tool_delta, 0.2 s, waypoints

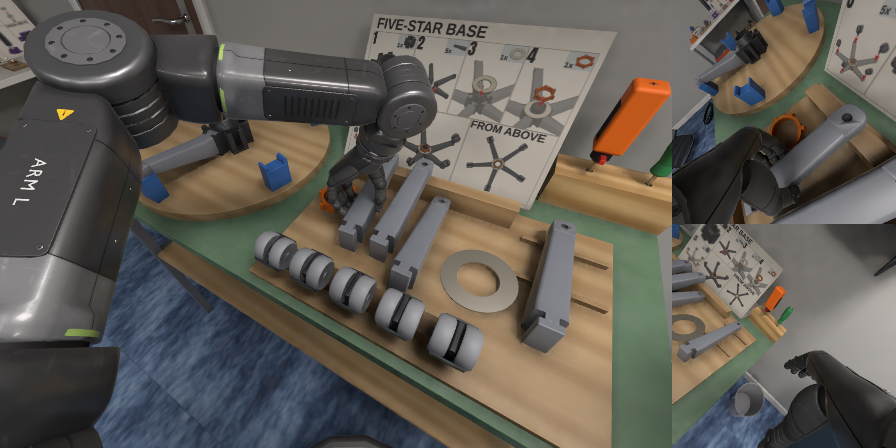R 425 176 12, 0 100 0, 37 0 93, 96, tips 15 -12 123, 21 106 124, 4 106 125, -13 107 122, -28 104 102. L 29 377 383, 20 97 -13, 83 -24 -51, 33, tips 16 -22 124, 21 -70 125, 4 -71 125, -13 -70 122, -27 -67 109. Base. Head 22 39. Camera 430, -5 74 67, 100 7 0

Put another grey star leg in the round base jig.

R500500500500500500500 L501502493500500500485t501472491i499517495m500508498r500504499l499500500 B500500500
